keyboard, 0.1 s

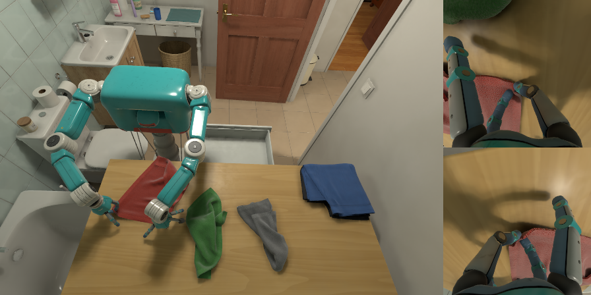R -468 1014 322, 12 99 2, 80 -11 58, 2, tips 0 0 121, 75 0 122, 0 15 122, -75 0 122. L -219 1028 273, -4 100 5, 61 7 -79, 7, tips 0 1 124, 95 0 110, 0 -19 123, -96 0 109. Base. Camera 1881, 4 82 57, 100 -4 0

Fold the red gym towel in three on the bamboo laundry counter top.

R> x2 L> x7 thumb 0 -8 -7 index -2 0 3 middle 0 11 -8 ring 2 0 2
